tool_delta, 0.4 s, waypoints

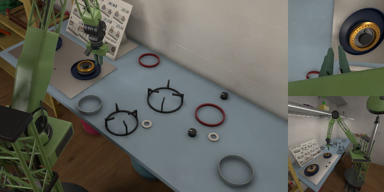R -248 1124 1407, 0 100 -1, -93 0 36, 15. Base. Camera 2077, 0 70 72, 100 0 0

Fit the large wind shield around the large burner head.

R500500500 B465421410
